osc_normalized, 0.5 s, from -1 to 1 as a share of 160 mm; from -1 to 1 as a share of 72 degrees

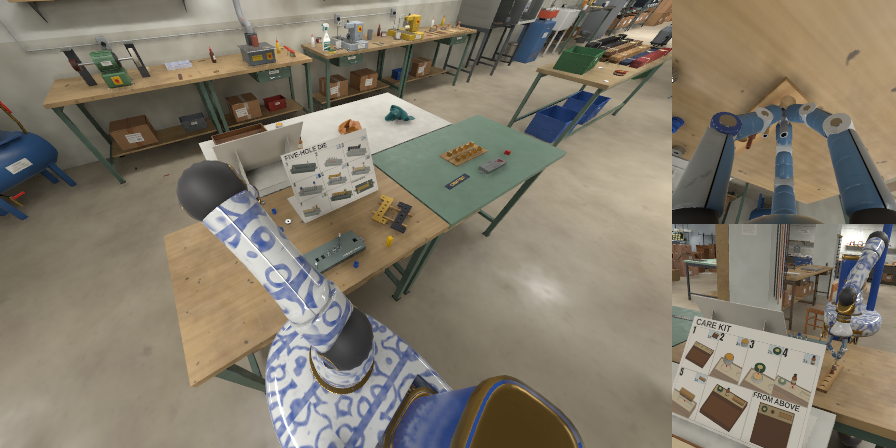R 549 -91 62, 11 -1 -99, 9 100 0, 7, tips 0 -11 146, 9 5 146, -11 6 146. Base. Camera -6 95 761, 44 -48 -76, -73 -68 0

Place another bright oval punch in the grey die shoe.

[-0.555, -0.336, 0.206, 0.038, -0.144, -0.494, 1.00, 0.000, 0.003, -0.003, 0.002, 0.002, -0.004, -0.002, -0.002, -0.003, 0.000, 0.000, 0.000]
